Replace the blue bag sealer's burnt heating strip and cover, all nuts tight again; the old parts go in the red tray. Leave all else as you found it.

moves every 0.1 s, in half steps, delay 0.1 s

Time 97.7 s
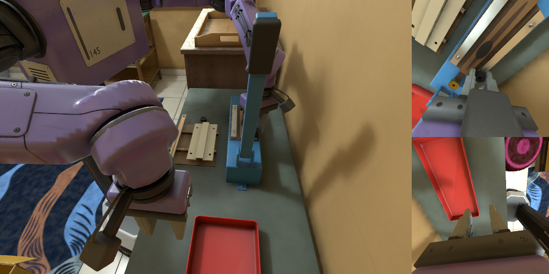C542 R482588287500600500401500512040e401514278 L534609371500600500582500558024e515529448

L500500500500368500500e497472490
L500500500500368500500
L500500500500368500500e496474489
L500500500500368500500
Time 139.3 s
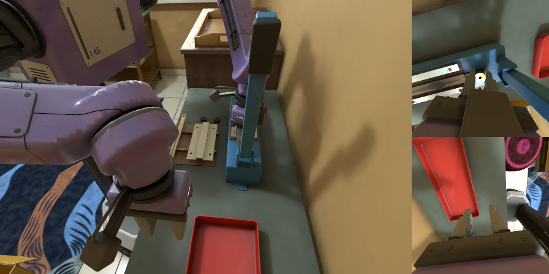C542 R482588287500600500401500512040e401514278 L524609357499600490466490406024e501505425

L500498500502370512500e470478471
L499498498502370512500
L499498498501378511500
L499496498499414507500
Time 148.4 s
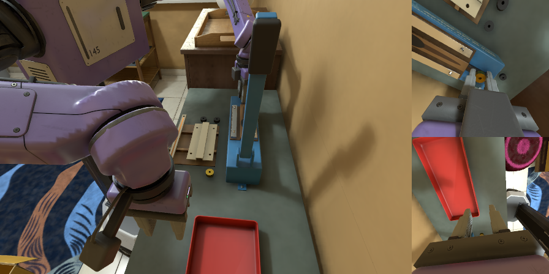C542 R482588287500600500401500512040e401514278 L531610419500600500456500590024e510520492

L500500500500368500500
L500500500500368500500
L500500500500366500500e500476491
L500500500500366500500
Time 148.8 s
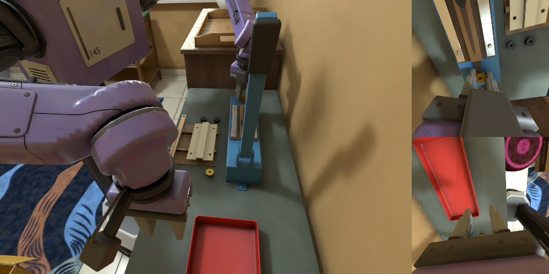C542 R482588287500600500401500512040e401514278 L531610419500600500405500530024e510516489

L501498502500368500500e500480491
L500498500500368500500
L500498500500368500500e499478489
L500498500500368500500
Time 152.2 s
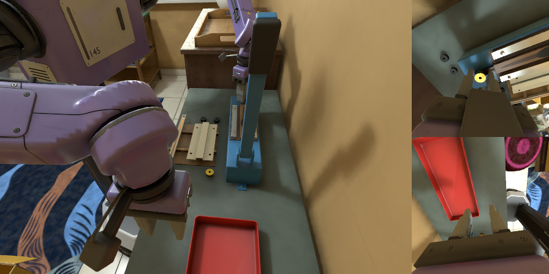C542 R482588287500600500401500512040e401514278 L532610419500600500422500438032e510511487

L500500500500632500500
L500500500500632500500e501526513
L500500500500632500500
L500500500500632500500e499526514
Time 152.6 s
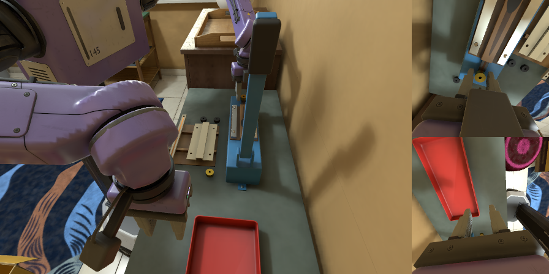C542 R482588287500600500401500512040e401514278 L531610419500600500401500513032e510515490

L500500500500632500500
L500500500500632500500
L500500500499632498500e499522510
L500500500499632498500
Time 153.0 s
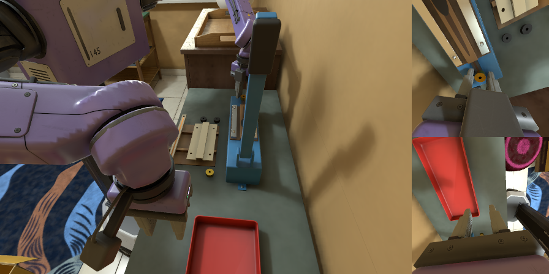C542 R482588287500600500401500512040e401514278 L532610419500600500441500581032e510519491

L498500501500632500500
L500500500500632500500e499522507
L500500500500632500500
L500500500500632500500
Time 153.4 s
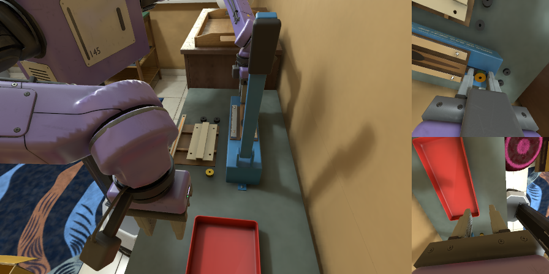C542 R482588287500600500401500512040e401514278 L531610419500600500518500598032e510523493

L500500500500632500500e497516511
L500500500500634500500
L500500500500618500487
L500500500500544500500
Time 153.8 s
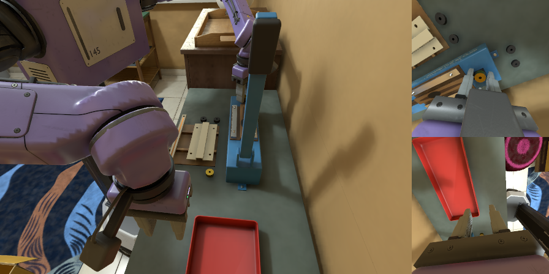C542 R482588287500600500401500512040e401514278 L532610419500600500582500557026e509525494

L500500500500456500500e500498500
L500500500500396500500
L500500500500372500500
L500500500500368500500e502486495
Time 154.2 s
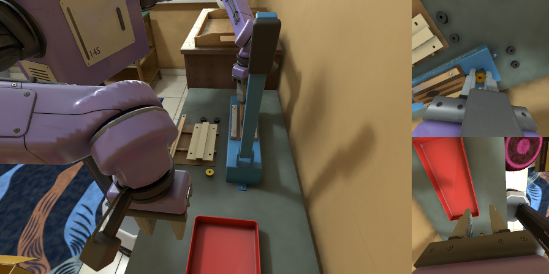C542 R482588287500600500401500512040e401514278 L532610419500600500553500585023e510524493

L500500500500368500500
L500500500500368500500
L500500500500368500500e500480496
L500500500500368500500
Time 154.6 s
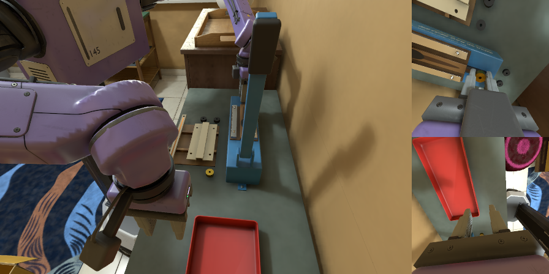C542 R482588287500600500401500512040e401514278 L532610419500600500475500597023e510520492

L500500500500368500500e501484493
L500500500500366500500
L500500500500366500500e501482493
L500500500500368500500
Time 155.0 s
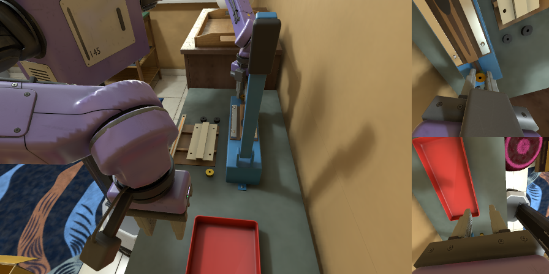C542 R482588287500600500401500512040e401514278 L532610419500600500413500549023e510517491

L500500500500368500500e500478488
L500500500500368500500e500478488
L500500500500368500500
L500500500500368500500e499476487
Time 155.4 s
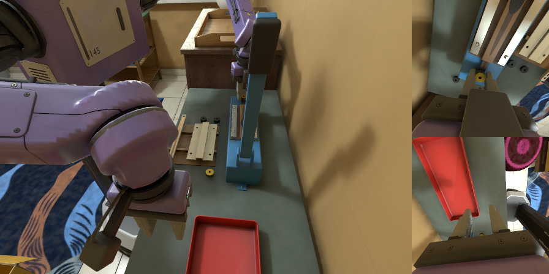C542 R482588287500600500401500512040e401514278 L531610419500600500404500471023e510513488

L500500500500366500500
L500500500500366500500e499474482
L500500500500368500500
L500500500500368500500e498472480
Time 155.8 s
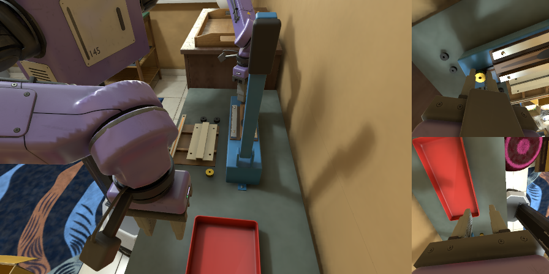C542 R482588287500600500401500512040e401514278 L531610419500600500455500410023e510508485

L500500500500368500500
L500500500500368500500e496470477
L500500500500368500500
L500500500500368500500e494466469
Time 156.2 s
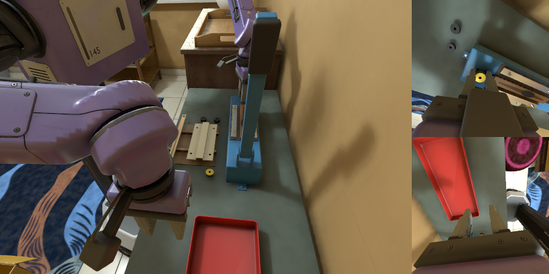C542 R482588287500600500401500512040e401514278 L531610419500600500534500406023e509503481

L500500500500374500500
L500500500500412500500
L500500500500456500500
L500500500500486500500
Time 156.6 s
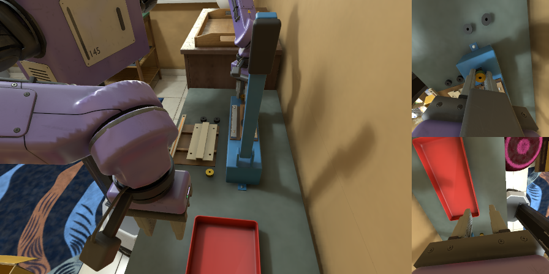C542 R482588287500600500401500512040e401514278 L531610419500600500580500440023e508498476

hold
hold
L500500500500546500510e504518519
L500500500500590500508
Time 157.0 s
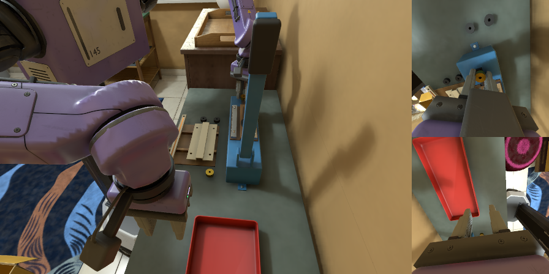C542 R482588287500600500401500512040e401514278 L531610419500600500577500436029e508498476

L500500500500622500500e507538537
L501500502500630500500
L501500502500632500500e505538534
L501500502500632500500
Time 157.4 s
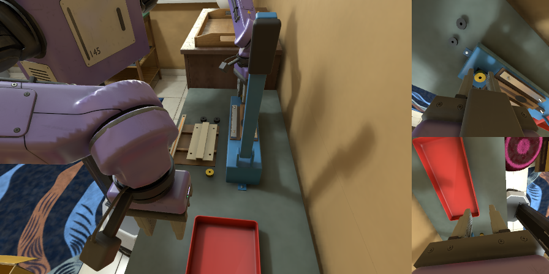C542 R482588287500600500401500512040e401514278 L532610419500600500511500401031e509504482

L500500500500632500500e504536528
L500500500500632500500
L500500500500632500500e502528520
L500500500500632500500e501528518
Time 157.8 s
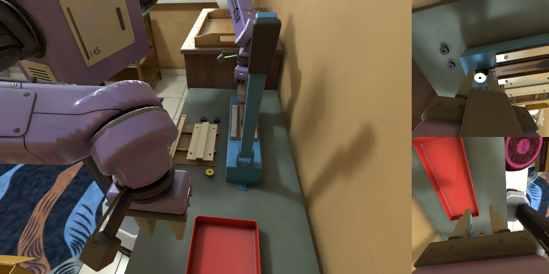C542 R482588287500600500401500512040e401514278 L532610419500600500436500423031e510510486

L499500498500632500500
L500500500500632500500e500526516
L500500500499632498500
L500500500499632498500e500528516
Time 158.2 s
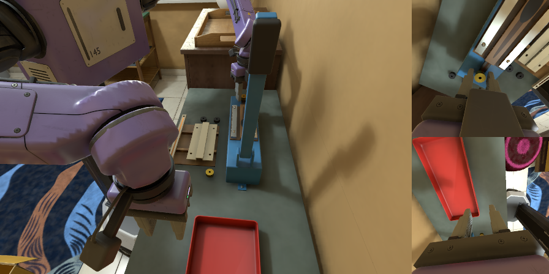C542 R482588287500600500401500512040e401514278 L532610419500600500400500493031e510515489

L500500500500634500500
L498500501500632500500
L500500500500632500500e499520510
L500500500499632498500
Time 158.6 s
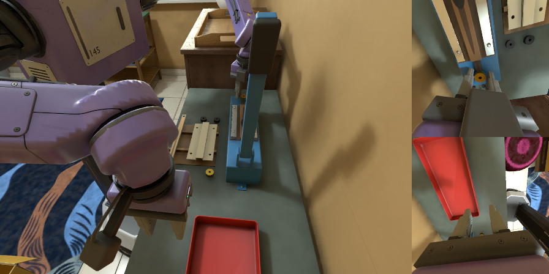C542 R482588287500600500401500512040e401514278 L532609419500600500426500567031e510518491

L500500500500632500500
L500498500500632500500e499522510
L498500501500632500500
L500500500499632498500
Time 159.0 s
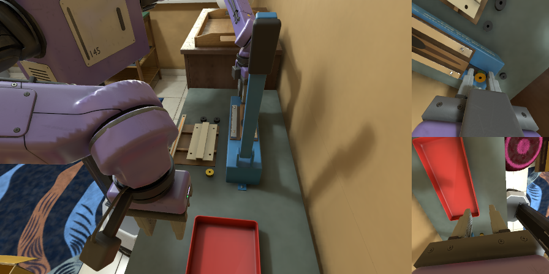C542 R482588287500600500401500512040e401514278 L531609419500600500497500600031e510522493

L500500500499632498500
L500500500500632500500e498518508
L500500500500632500500
L500500500500618500487
